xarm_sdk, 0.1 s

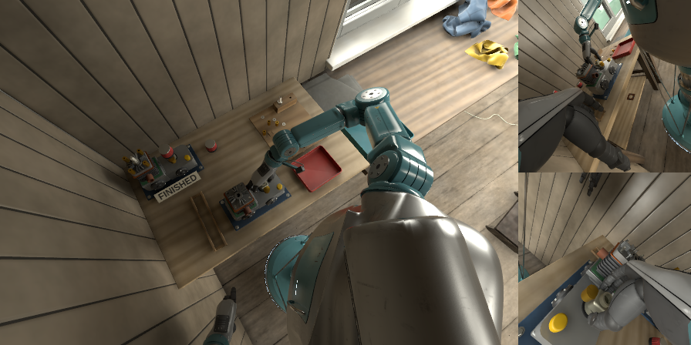R 351 -230 113, -1 1 -100, 55 84 0, 45, tips 15 15 124, 21 75 125, 4 75 124. L 280 183 173, 0 0 -100, -34 94 0, 64, tips 15 7 124, 15 -100 125, 7 -44 75. Base. Camera 234 21 993, 16 -31 -94, -92 -38 -3
right.set_servo_cartesian([351.4, -229.6, 113.2, -179.9, -0.9, 146.6])
right.set_gripper_position(400)
right.move_thumb(14.7, 14.9, 124.0)
right.move_index(21.2, 75.0, 125.1)
right.move_middle(3.6, 75.3, 124.2)
left.set_servo_cartesian([280.2, 182.7, 173.3, 180.0, 0.0, -159.9])
left.set_gripper_position(569)
left.move_thumb(15.4, 7.3, 124.2)
left.move_index(14.8, -100.3, 124.9)
left.move_middle(6.6, -43.6, 74.5)
base.move(0.0, 0.0, 0.0)

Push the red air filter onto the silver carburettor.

right.set_servo_cartesian([351.4, -229.7, 112.9, -179.9, -0.9, 146.6])
right.set_gripper_position(429)
right.move_thumb(15.7, 14.9, 124.0)
right.move_index(21.2, 77.5, 125.0)
right.move_middle(3.6, 78.1, 125.1)
left.set_servo_cartesian([280.2, 182.7, 173.2, 180.0, 0.0, -159.9])
left.set_gripper_position(572)
left.move_thumb(15.4, 7.1, 124.3)
left.move_index(14.8, -101.0, 124.7)
left.move_middle(6.6, -43.6, 74.7)
